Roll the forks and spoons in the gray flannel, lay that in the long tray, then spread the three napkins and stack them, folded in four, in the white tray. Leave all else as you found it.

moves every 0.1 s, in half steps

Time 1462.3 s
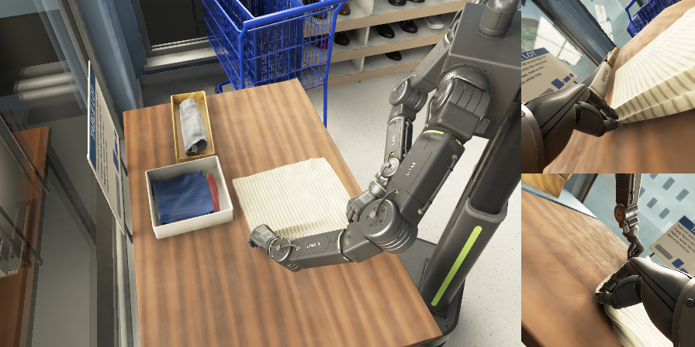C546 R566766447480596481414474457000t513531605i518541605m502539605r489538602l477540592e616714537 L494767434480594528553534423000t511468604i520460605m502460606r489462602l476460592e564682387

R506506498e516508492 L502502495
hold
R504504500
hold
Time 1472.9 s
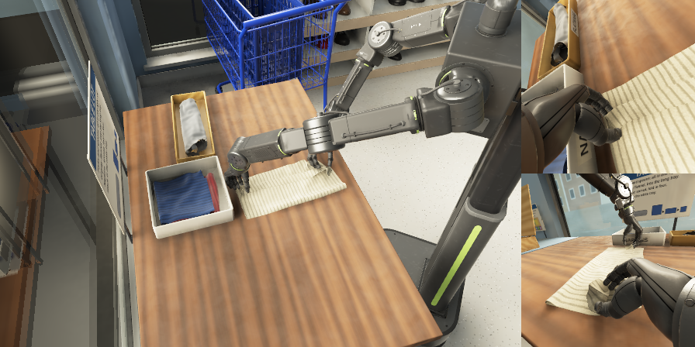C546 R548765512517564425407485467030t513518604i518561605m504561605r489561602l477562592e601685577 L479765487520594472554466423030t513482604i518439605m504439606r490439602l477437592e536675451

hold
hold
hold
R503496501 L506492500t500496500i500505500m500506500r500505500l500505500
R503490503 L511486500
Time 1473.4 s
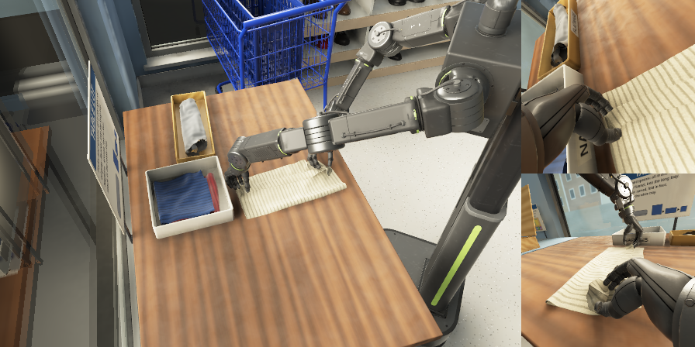C546 R548765512517564425407485467030t513518604i518561605m504561605r489561602l478562592e601685577 L479765487520594472553466423028t513481604i518440605m504441606r490440602l477438592e536674451

R501480504l496498500 L515478500t500496500i500505500m500506500r500505500l500505500
R502470506 L520474501t500496500i500504500r500504500l500504500
R500464506l501502500 L520472501
R500464506l502503500 L522472500500502500500t500499500i500501500m500501500r500504500l500504500
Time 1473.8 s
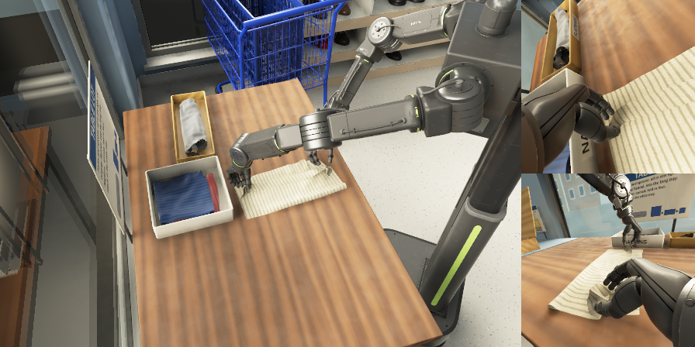C546 R548761513517564425407486467030t513518604i518561605m504561605r489561602l474560592e601682580 L481762487519594472554466423017t513476604i517446605m504446606r490446602l477444592e533668447

R497466510503500501500 L522476502503504501500t500494499i500504499m500503499r500507500l500507500
R494468513508500503500l501501500 L524480501505506502500t499500500i500501500m500501500r500501500l500501500
R490472517515500505500l501501500 L526490500510508505500t500494499i500504499m500502499r500504500l500504500
R487474520519498505500 L526496500513512506500t500501500i500499500m500499500r500496500l500496500
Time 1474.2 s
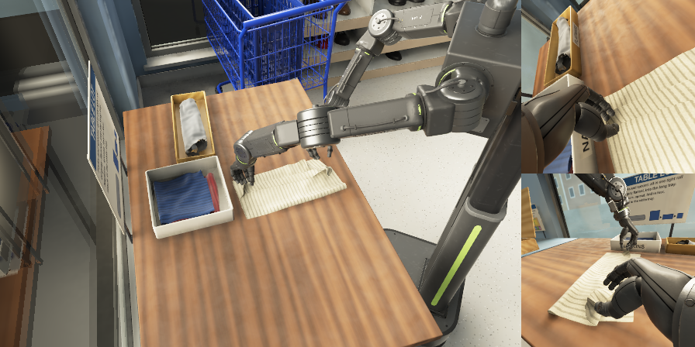C546 R546756515516567428407486467030t513518604i518561605m504561605r489561602l477563592e601677584 L484759488517595474552468420012t513474604i517448605m504448605r490450602l477448592e531662442

R485476521522498506500 L525500499516514507500
R485478523524498508500 L527502498516516507500t500502501
R484478524524498508500 L528502500517516506500
R484478524524498508500 L528502500518514508500
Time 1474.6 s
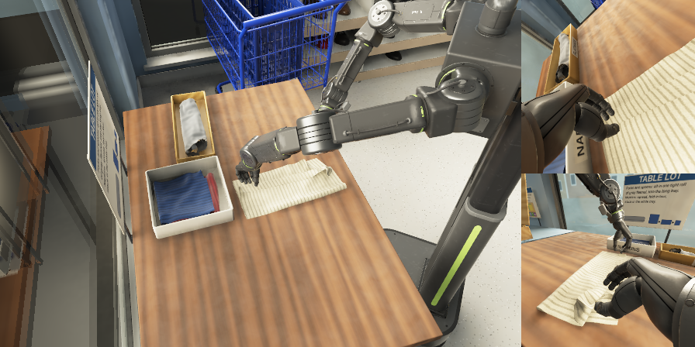C546 R543753519514577437408487464030t513518604i518561605m504561605r489561602l477563592e600670586 L488759488512597481546478414014t513474604i518448605m504447605r490446602l477445592e531661436

R484476524524498508500 L526502500518514508500
R485478521524498508500 L526502500516514509500
R485478521524498508500 L528502500516516509500
R483478522524498508500 L528502500516516509500
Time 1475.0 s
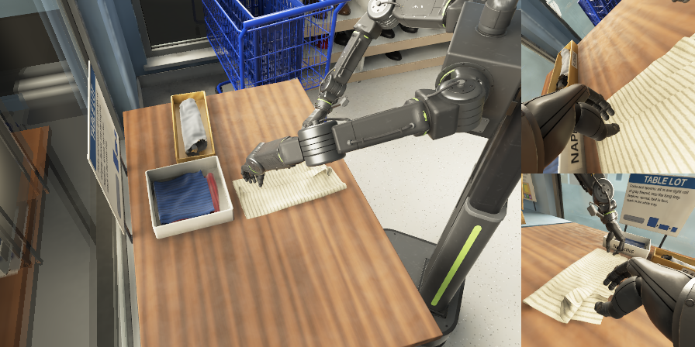C546 R540750523511585449408489461030t513518604i518561605m504561605r489561602l477563592e598664587 L492760488506599490539488409014t513474605i518447605m504447605r490446602l477445592e532663429

R483478522524498508500 L528504500518516508500
R485478521524500508500 L526504500517514506500
R488482520522500506500 L522506500516512507500
R491484516517500504500 L517508500510510505500
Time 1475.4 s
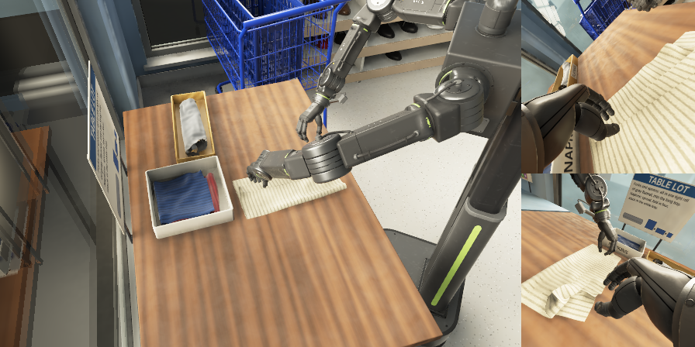C546 R537747527508592461409491460030t513518604i518561605m504561605r489561602l477563592e597658588 L495761488501600499531499405014t513474605i518447605m504447605r490446602l477445592e535668422

R495490510 L513512499506506504500
L508516499
R501498502501500502500 L504518500
L503518501
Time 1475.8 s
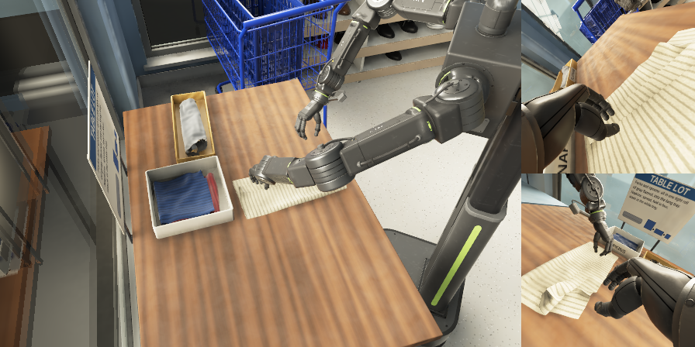C546 R536746528507594465409491459030t513518604i518561605m504561605r489561602l477563592e596656587 L496764488500600502529502404014t513474605i518447605m504447605r490446602l477445592e536672421

R503500501 L504518500
L503518501
L504516500
R503498501 L503512501
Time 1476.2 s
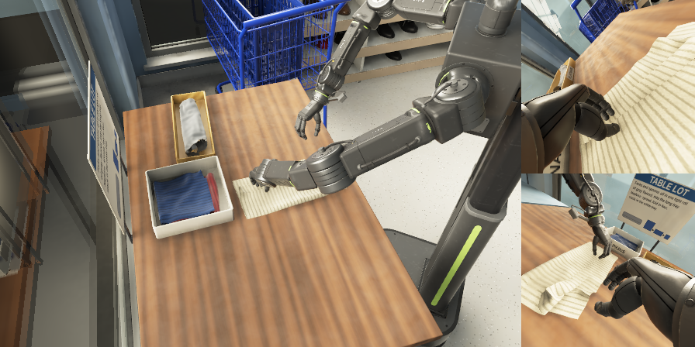C546 R536746529506594465409491459030t513518604i518561605m504561605r489561602l477563592e596656588 L497767488500600502528502404014t513474605i518447605m504447605r490446602l477445592e537675422

L503506501
hold
R503498501
hold
hold
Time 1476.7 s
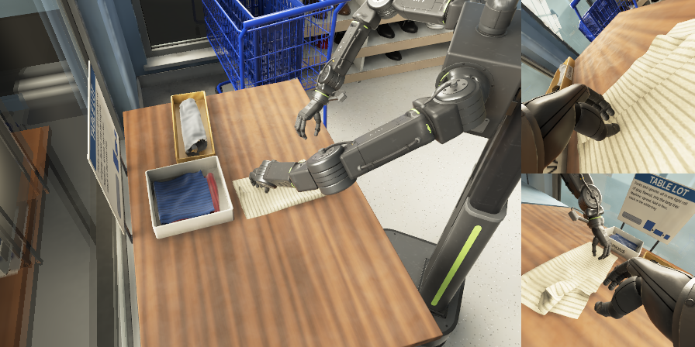C546 R536746529506594465409491459030t513518604i518561605m504561605r489561602l477563592e596656588 L497768488499600502529502404014t513474605i518447605m504447605r490446602l477445592e538676422

hold
Lt500501500
R503500501 L503500501
L501500502
hold
R503498501
L502500499
hold
Lm500499501
L503500501t499504500i500495501m499494501r500496500l500496500
L500500506t499511499i500490500m499487500r500491500l500490500
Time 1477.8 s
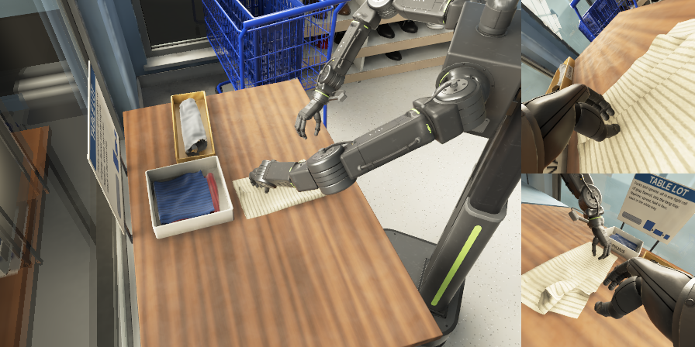C546 R536746529506594465409491459030t513518604i518561605m504561605r489561602l477563592e596656588 L496768488500600502529502404016t513475604i518447605m503447605r490445602l477444592e538676422

L500500511t499519499i500484500m499481499r500485500l500486500
L498500516t499526498i500478499m500476498l500486500
L498500518t500529497i500474498m501472497r500483500l500486498
L497500519t500530495i500475498m501480499r500484500l500487496
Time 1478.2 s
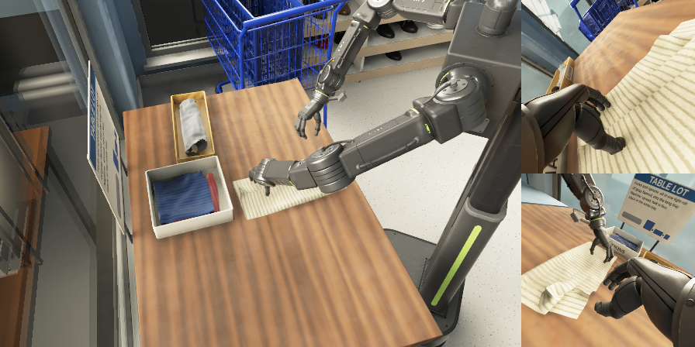C546 R536746529506594465409491459030t513518604i518561605m504561605r489561602l477563592e596656588 L496768491500600502528502404066t512500603i518423605m503420604r490429603l477426592e538677424

L497498519t501523494i500487499m500490501r500485499l500489496
L497496519t501503500i500498500m500499502r500490499l500492497
L497496519t500493503i500502501r500493500l499495498
L497498519t500490505r500496500l499497499
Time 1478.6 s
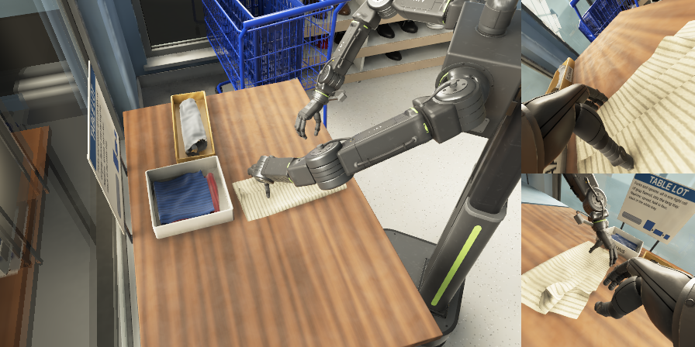C546 R536746529506594465409491459030t513518604i518561605m504561605r489561602l477563592e596656588 L495768494500600502529502404080t513515601i518411604m503411605r490413602l477415587e537677427

R503500501 L497498519
L498498516
L500498515
hold
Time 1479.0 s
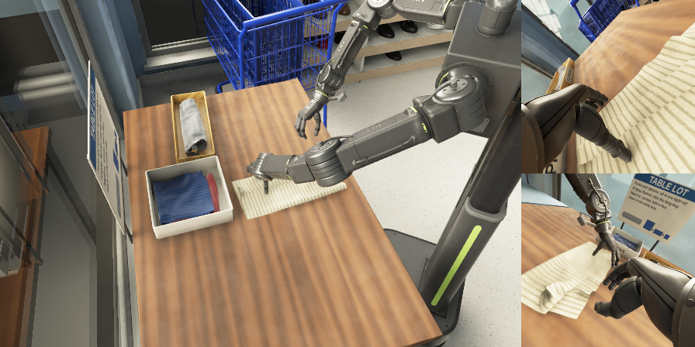C546 R536746529506594465409491459030t513518604i518561605m504561605r489561602l477563592e596656588 L494768497500600502529502404080t513511603i518411604m503411605r490411602l476414587e537678430

hold
hold
Lt500498500
Lt500498501
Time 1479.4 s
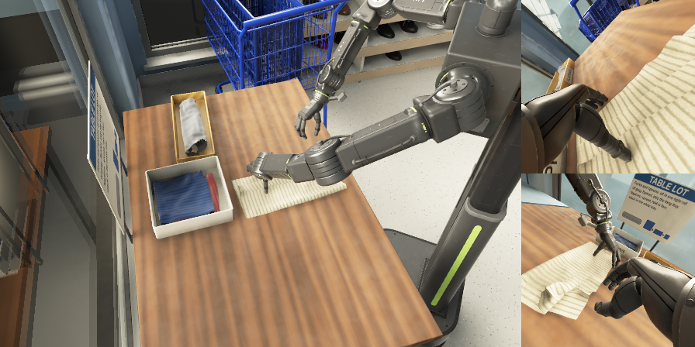C546 R536746529506594465409491459030t513518604i518561605m504561605r489561602l477563592e596656588 L494768497500600502529502404080t513510603i518411604m503411605r490411602l476414587e537678431

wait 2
L503496501
L502492499
L502484499
L504478499
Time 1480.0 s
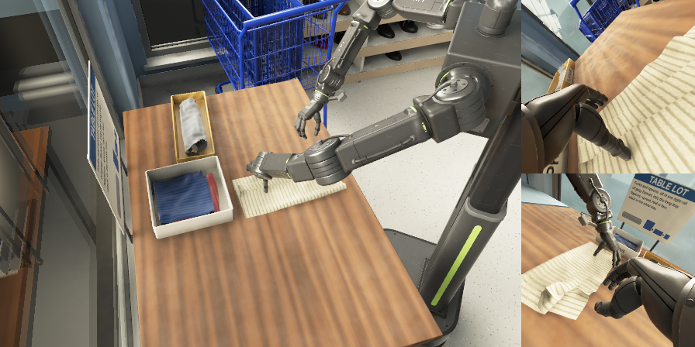C546 R536746529506594465409491459030t513518604i518561605m504561605r489561602l477563592e596656588 L494768497499600502529502404080t513509604i518411604m503411605r490411602l476414587e537677430

L504472500t500501500
L503466501
L503464501
L503462501
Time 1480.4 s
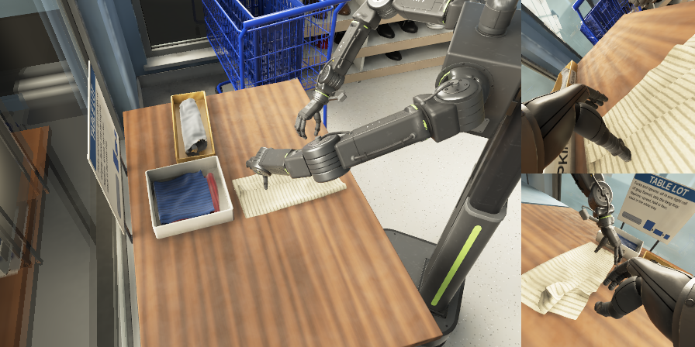C546 R536746529506594465409491459030t513518604i518561605m504561605r489561602l477563592e596656588 L494764497499600502529502404080t513510603i518411604m503411605r490411602l476414587e535672429

L502466499
L504470499l500499499
L504476500
L503484501
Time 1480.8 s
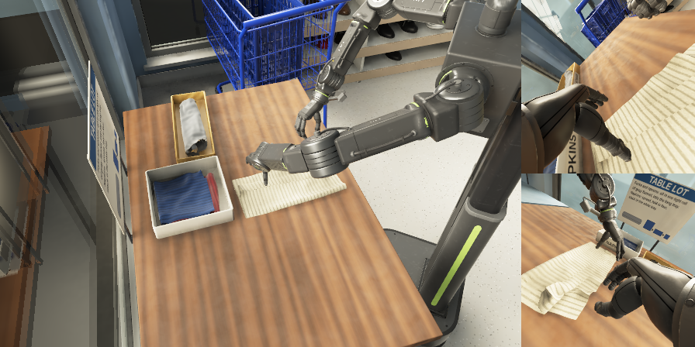C546 R536746529506594465409491459030t513518604i518561605m504561605r489561602l477563592e596656588 L494758497499600502529502404080t513510604i518411604m503411605r490411602l477415587e534668427

L503490501
hold
hold
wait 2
R502496499 L504496500
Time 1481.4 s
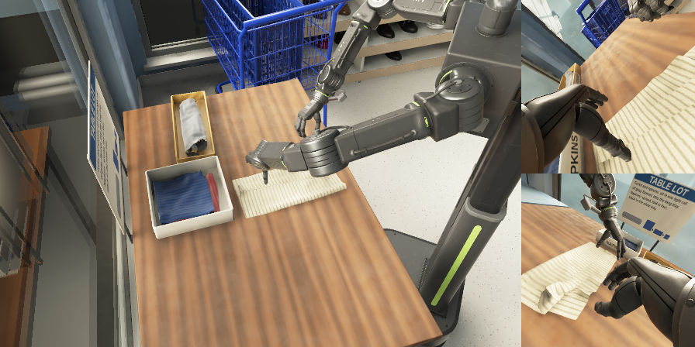C546 R536746529506594465409491459030t513518604i518561605m504561605r489561602l477563592e596656588 L494757497499600502529502404080t513510603i518411604m503411605r490411602l477416588e533667427

Re495496498 Le499506496
Re496498500 Le497508493
Re496500501 Le494510491
Re496500501 L502496499e493508492
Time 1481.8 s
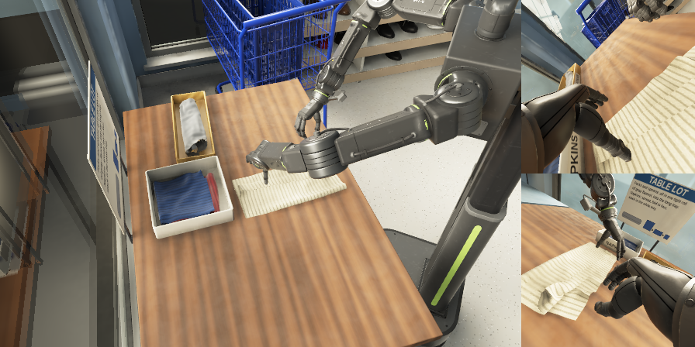C546 R536746529506594465409491459030t513518604i518561605m504561605r489561602l477563592e596656588 L494757497499600502529502404080t513510603i518411604m503411605r490411602l477416588e533667426

Re496500501 Le493508492
Re497500499 Le494510491
Re497500497 Le495512493
Re497500497 L504498500e497512493
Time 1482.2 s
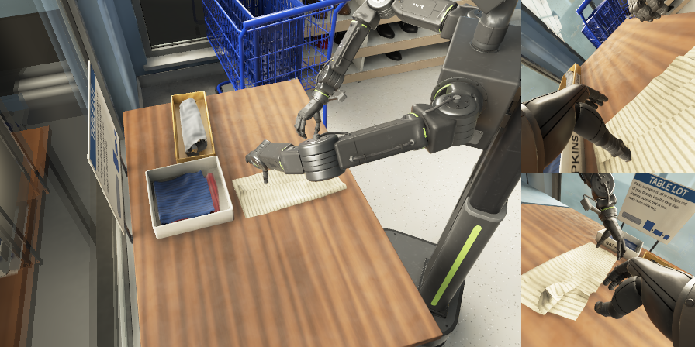C546 R536745529506594465409491459030t513518604i518561605m504561605r489561602l477563592e597656589 L494757497499600502529502404080t513510603i518411604m503411605r490411602l477416588e532668424

R504500500e498500494 Le498512494
Re498500494 L504500500e499512496
R503500501 Le499508498
hold
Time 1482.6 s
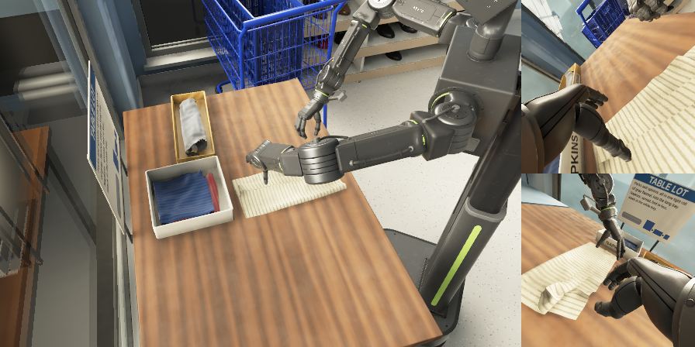C546 R536745529506594465409491459030t513518604i518561605m504561605r489561602l477563592e597657589 L494757497499600502529502404080t513510603i518411604m503411605r490411602l477416588e531669423

R502500499
hold
hold
R506500493503500501500t500497500i500502500m500503500r500503500l500503500 L500498496505500502500t500491501i500505501m500506500r500506500l500506503
R510502487507502502500 L498498490512500504500t500486501i500511501m500512500r500511500l500511504
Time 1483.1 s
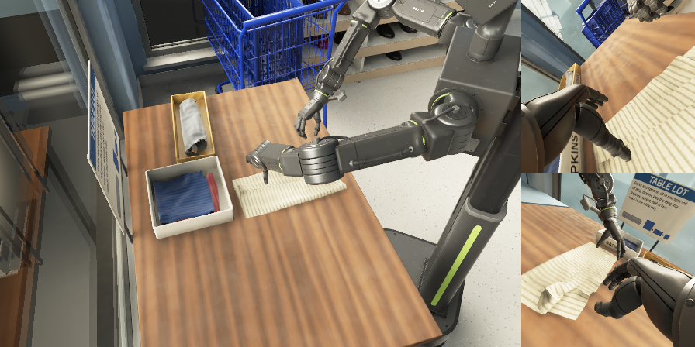C546 R536746529506594465409491459031t513517604i518561605m504561605r489562602l477564592e597657589 L494757497499600502529502404080t513508604i518413605m503412605r490412602l477417588e532670423

R515504479512506502500 L495498483519500505500t500486500i500513500m500512500r500512500l500511503
R519502471513508501500 L493496477526500507500t500489500i500511500m500512500r500512500l500510501
R522504468516508502500 L491496471530500510500t500489500i500511500m500512500r500512500l500511500
R522502468517508504500 L488496470532500511500t500486500i500512500m500512500r500512500l500512500
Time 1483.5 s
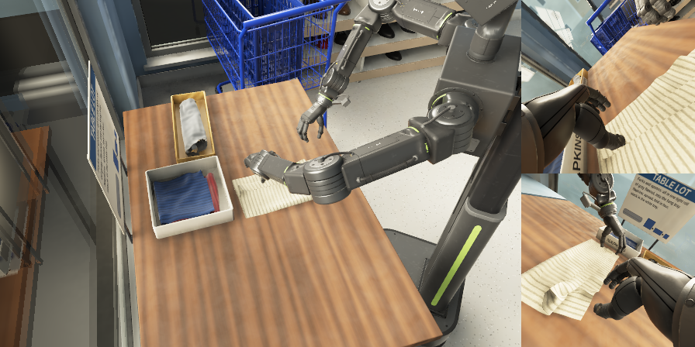C546 R538746525505596472408493462035t513515604i518563605m504563605r489564602l477566592e599662591 L492756494496599515528516405050t513491605i517428605m503428605r490428602l477432591e535678414

R522504468519508503500 L488496468532500511500t500488500i500511500m500512500r500512500l500506500
R520502469517510504500 L488496468532500511500t500499500i500502500m500502500r500506500l499500500
R522504468516510502500 L488496468534500510500t500495499i500503500m500502500r500506500l500501500
R522502468516510502500 L488496468534500510500t500499500i500503500m500502500r500502500l500502500
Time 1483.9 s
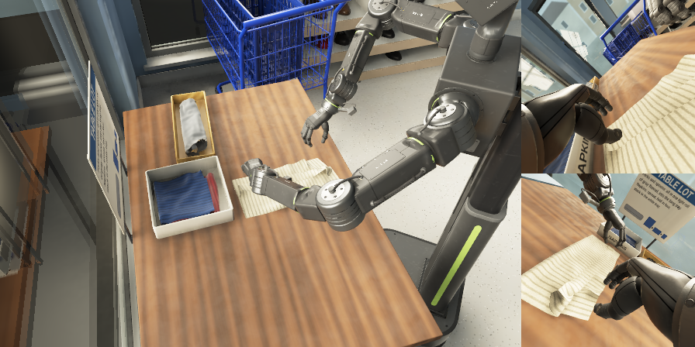C546 R541747520502598482406495466035t513515604i518563605m504563605r489564602l477566592e598667591 L490756490491594533526534410033t513483605i517437606m503436605r490439602l477437592e543690405

R522504468517510504500 L488498468534500510500t500496500i500506500m500505500r500503500
R521504466517508504500 L488498468532498511500t500501500i500502500m500502500
R521504466519508503500 L488498470532498511500t500493499i500504499m500502500
R519502467516508502500 L489498472532498511500t500499500i500501500m500502500
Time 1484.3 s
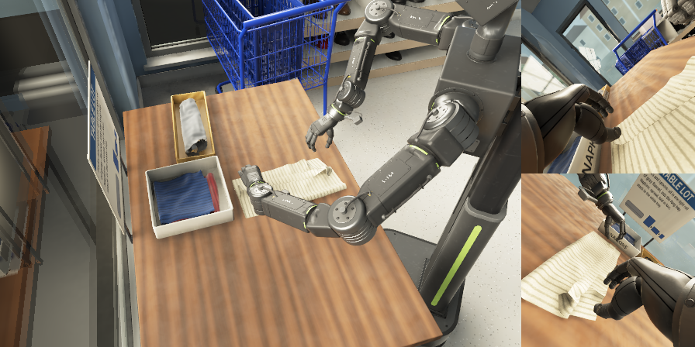C546 R544748515499600492404497471035t513515604i518563605m504563605r489564602l477566592e595671587 L487755485485586550524552418026t513479604i517442605m503440605r490442602l477440592e550700402

R519506471514508503500 L489502478529500508500t500495499i500503499
R518508474512506502500 L489508483522500506500t500502500i500499500
R515514479507504502500 L493516492
R514518481 L493522498507500502500i500499501
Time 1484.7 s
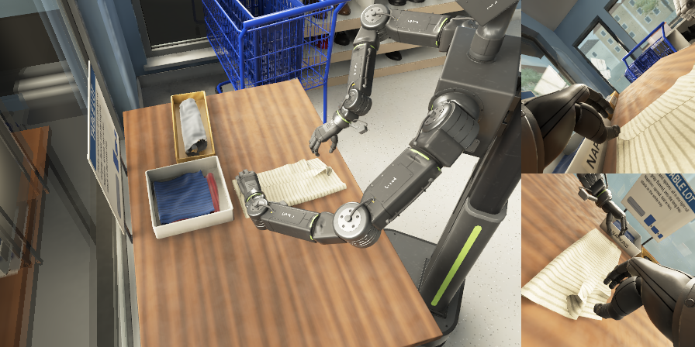C546 R547749510498600499403498474035t513515604i518563605m504563605r489564602l477566592e592673582 L485756482482577561522563426022t513478604i517443605m503442605r490442602l477440592e554706405

R512520482 L494524502
R511520485 L493524505
R511520485 L493522503
R509520486 L493522503
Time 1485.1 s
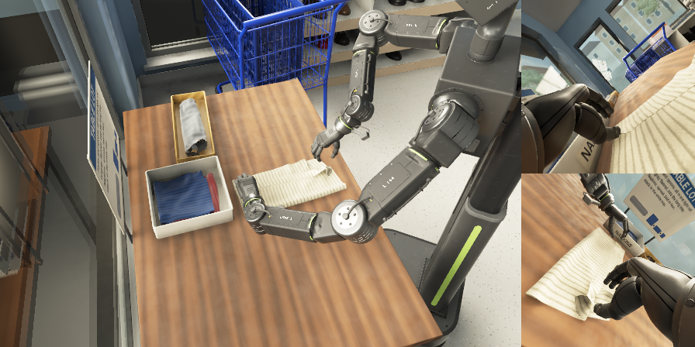C546 R548753507498600499403498475035t513515604i518563605m504563605r489564602l477566592e591677580 L483760482482576562522565427023t513479604i517443606m503442605r490442602l477440592e553709409

R510522487 L494520507
R509522490 L495516509
R506524493 L495510515
R504524499 L497504519
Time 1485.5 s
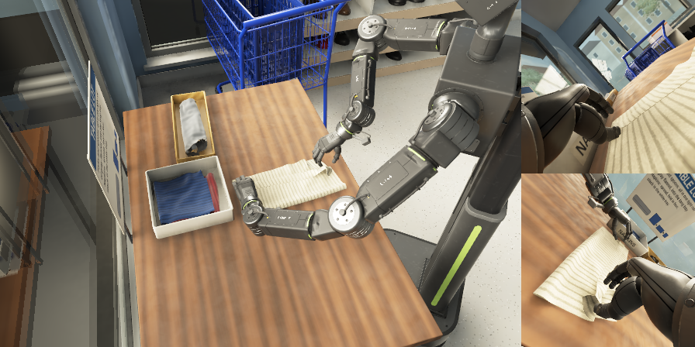C546 R549757505498600499403498475036t513515604i518563605m504563605r489564602l477566592e591681578 L482763483483576562522565427023t513479604i517443606m503442605r490442602l477440592e552710414

R503524501 L497500520
R503524501 L497500520
R504526500 L497500520
R502524499e499512492 L497500520
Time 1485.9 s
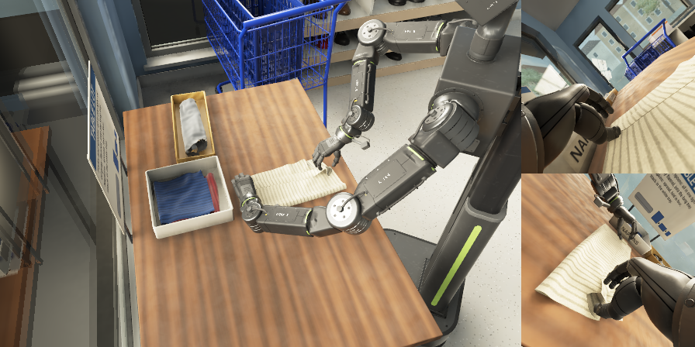C546 R549761505498600499403498475036t513515604i518563605m504563605r489564602l477566592e591684578 L481764487482576562522565427023t513479604i517443606m503442605r490442602l477440592e551711417

R502520499 L498500518
R503516501 L499500513
hold
hold
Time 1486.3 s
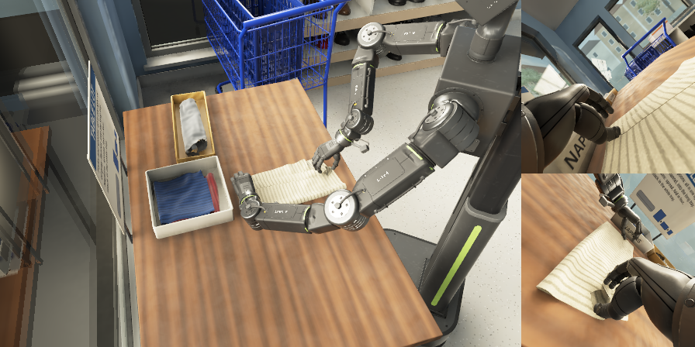C546 R549764505498600499403498475036t513515604i518563605m504563605r489564602l477566592e591686577 L480764489482576562522565427023t513479604i517443606m503442605r490442602l477440592e550711419

L503496503
hold
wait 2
Rt500506500i500496500m500496500r500495500l500495500
hold
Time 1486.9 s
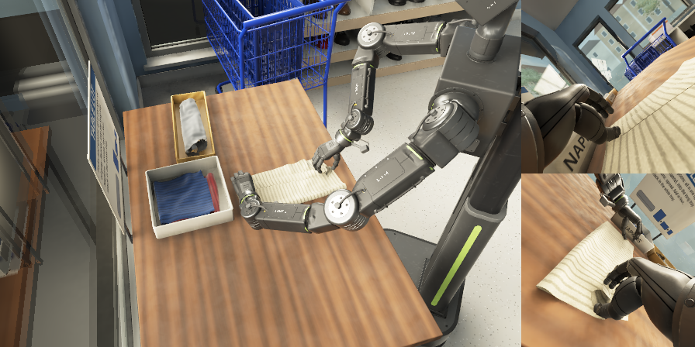C546 R549764505498600499403498475034t513516604i518562605m504563605r489563602l477565592e591686577 L480764489482576562522565427023t513479604i517443606m503442605r490442602l477440592e550711419

Ri500496500m500496500r500495500l500495500
Rt500504500i500496500m500496500r500495500l500495500
Rt500504500i500496500m500496500r500495500l500495500
Rt500504500i500496500m500496500r500495500l500495500
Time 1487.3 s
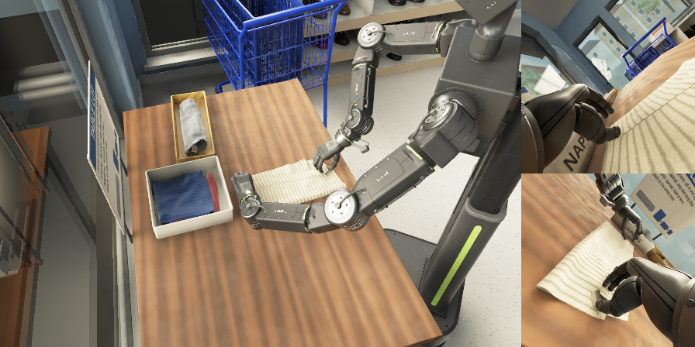C546 R549764505498600499403498475022t513522604i518557605m504557605r489556602l477558592e591686577 L480764489482576562522565427023t513479604i517443606m503442605r490442602l477440592e550711419

Rt500504500i500496500m500496500r500495500l500495500
Rt500504500i500496500m500496500r500495500l500495500
Rt500504500i500496500m500496500r500495500l500495500
Rt500504500i500496500m500496500r500495500l500495500
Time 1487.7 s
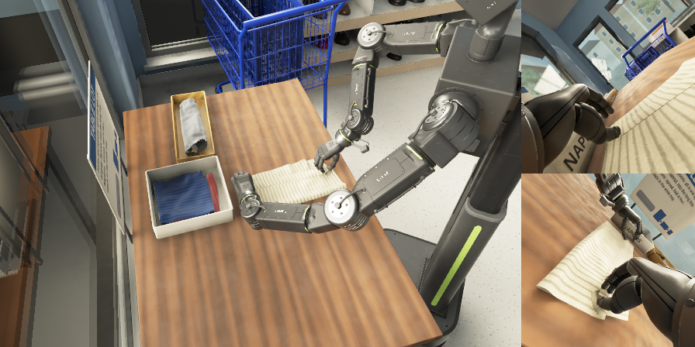C546 R549764505498600499403498475012t513527605i518552605m504552605r489550602l477552592e591686577 L480764489482576562522565427023t513479604i517443606m503442605r490442602l477440592e550711419

Rt500504500i500496500m500496500r500495500l500495500
Rt500505500i500495500m500496500r500495500l500495500
Rt500505500i500495500m500496500r500495500l500495500
Rt500505500i500495500m500496500r500495500l500495500
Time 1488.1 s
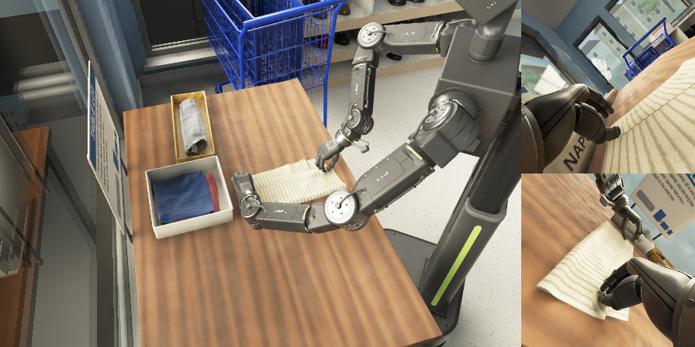C546 R549764505498600499403498475002t513532605i518547605m504548605r489544602l477546592e591686577 L480764489482576562522565427023t513479604i517443606m503442605r490442602l477440592e550711419

Rt500505500i500495500m500495500r500495500l500495500
Rt500506500i500494499m500495500r500495500l500496500
Rt500507499i500493498m500495500
Rt500508498m500494499
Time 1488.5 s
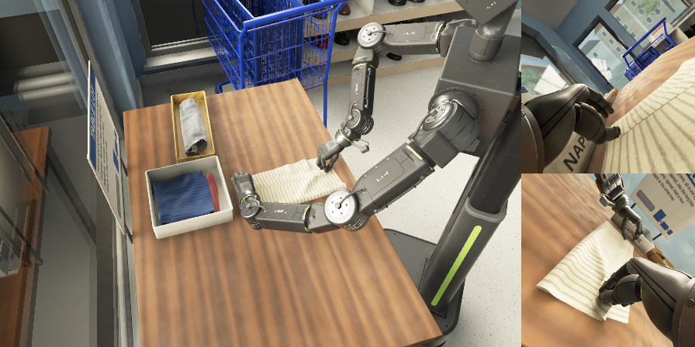C546 R549764505498600499403498475000t513535606i518542605m504543606r489538602l477541592e591686577 L480764489482576562522565427023t513479604i517443606m503442605r490442602l477440592e550711419

Ri500499500m500499499
Rt501511496i499495498m500497498
Rt502517495i498491497m500496498
Rt502519493i498489496m500495498
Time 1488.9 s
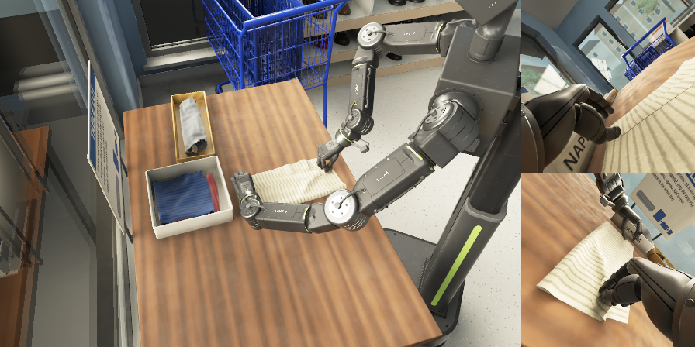C546 R549764505498600499403498475000t511537605i518543606m504541605r489538602l477540592e591686577 L480764489482576562522565427023t513479604i517443606m503442605r490442602l477440592e550711419

hold
hold
R503496501498500501500m501495497 L504494499
R501490504496500500500 L504492499
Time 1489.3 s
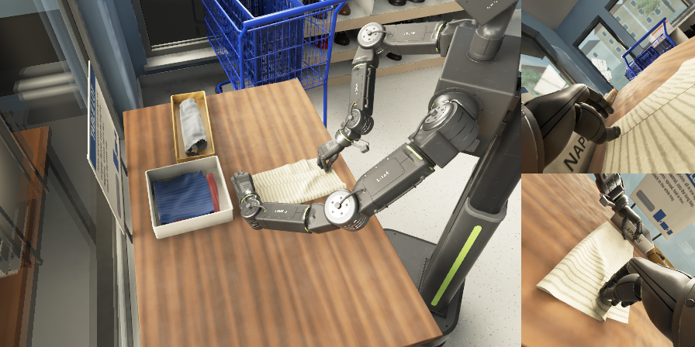C546 R549764505498600499403498475000t511539605i517543606m504541605r489538602l477540592e591686577 L480764489482576562522565427023t513479604i517443606m503442605r490442602l477440592e550711419

R500484506490500497500 L505486496
R501478508488500496500 L505484496
R500476511486500497500 L504480494
R503474512486500497500 L504480494
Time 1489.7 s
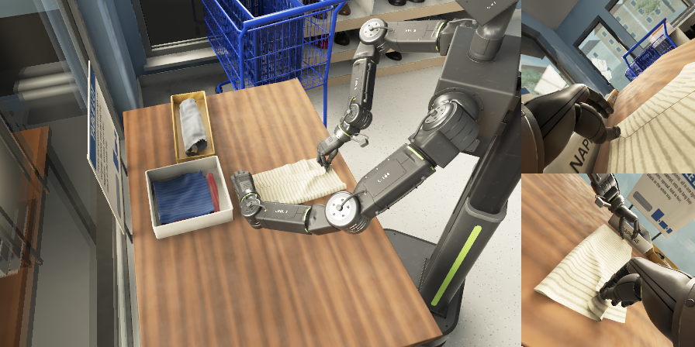C546 R549761507500600492403498475000t511538605i517543606m504542605r489538602l477540592e593684580 L480762488482576562522564427023t513479604i517443606m503442605r490442602l477440592e550710417

R503476512486500497500 L505478496
R501476513486500497500 L505478496498500501500
R501480513485500495500 L507478495496498500500
R500484515483498496500t502500500i501499500m499500500r500504500l500502500 L513478495493496498500
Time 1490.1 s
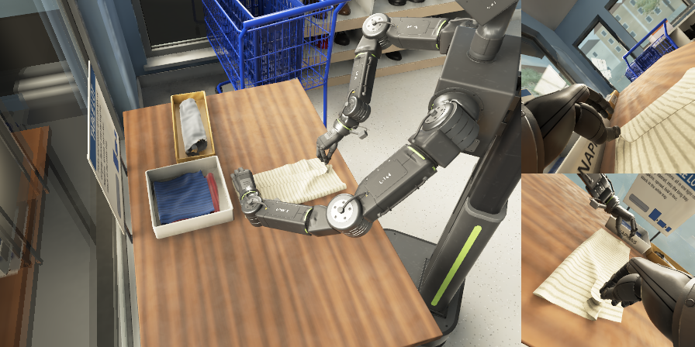C546 R549757508502599484403498475000t511538605i517543606m504542605r489538602l477540592e596682584 L481758487482577561522563426023t513479604i517443606m503442605r490442602l477440592e551708413

R501488519483498496500t502499500l500504500 L519480495487494494500
R500492522483500496500 L526480494482494492500
R499496524483500496500t501501499 L528478495477494492500
R499498524483500494500t501503498i500497499 L528478495477494492500
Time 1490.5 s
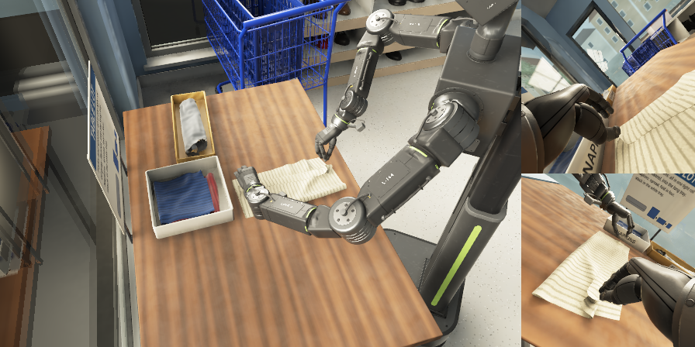C546 R549756511504597475403498475000t512536605i518543606m503542606r489542602l477544592e599681588 L484756486483584551528554421023t513479604i517443606m503442605r490442602l477440592e551703405

R500498526481500495500t501504498m500499499 L528480495477494492500
R500498526481500497500t501506498i499496499 L528480495477492492500
R500498526481500497500t502512496i499493498m501497499 L530480495477492492500
R501498525483500496500 L530478495477492490500
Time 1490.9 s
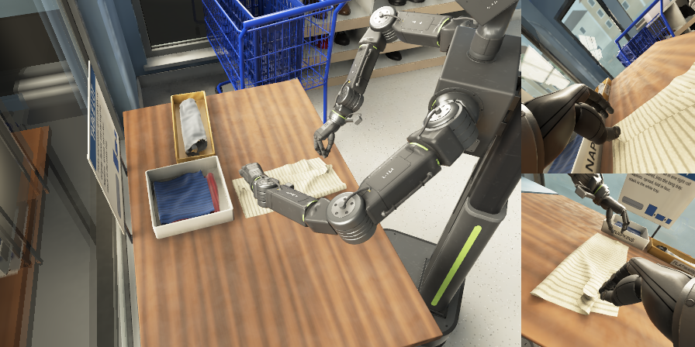C546 R548756515507593465403498475000t512537604i518542606m503541605r489542602l477544592e603680592 L489753485485591539534542416023t513479604i517443606m503442605r490442602l477440592e548692400

R500498526483500496500t502508497i499495498m500498499 L530480495477494490500
R501498523483500496500t502506498i499496498 L528480493477494490500
R500498522485500495500t502507498i499495498m500498499 L524484495480494493500
R500498517488500496500t502510497i499493498m501498499 L519486493483494494500
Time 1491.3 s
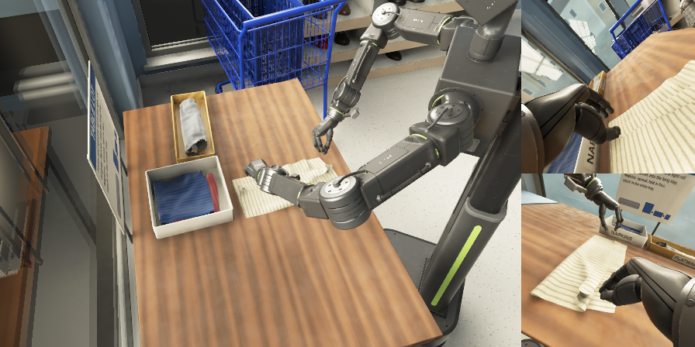C546 R548756519509589456403498475000t512537604i518543606m503541605r489542602l477544592e605678594 L493750484488595527539530413023t513479604i517443606m503442605r490442602l477440592e542677399

hold
Rt502507498i499494498m500498499
Rt501502499i500497499m500499499
Ri500498499
hold
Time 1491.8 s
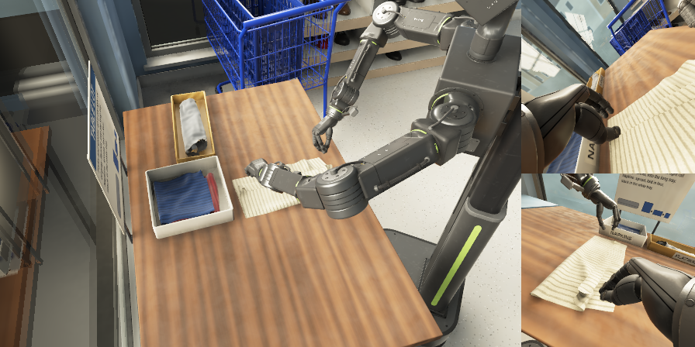C546 R548755519510588454403498475000t511536605i518542605m503542605r489542602l477544592e605677595 L494750483489597524540526412023t513479604i517443606m503442605r490442602l477440592e540671401

R503498501t502506498i500497499
Rt502508498i500497499m500498500
Rt502509497m500498499
Rt502506498i499498499m500499499
Rt501502500i499499500m500500499
Rt502505498i499498499m500499499
Rt502507498i500497499
Rt502507498
Rt502507498
hold
Rt502505498i499498499
Rm500499500
Rt502506498i499497499
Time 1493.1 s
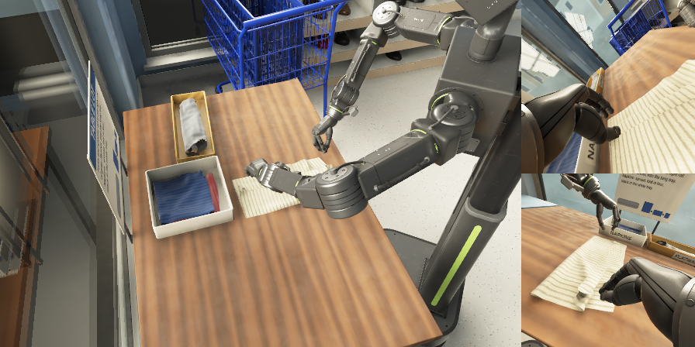C546 R548755519510588454403498475000t511536605i517541605m503542605r489542602l477544592e605677595 L494750483489597524540526412023t513479604i517443606m503442605r490442602l477440592e540671401

Rt502508498i500497499m500498500
hold
Rt502505498i500498499m501499499
Rt502502500i500499500
Rt502502499m500499499
Rt502506498i499498499
hold
Ri499497499
Rt502507498i500497499m501498499
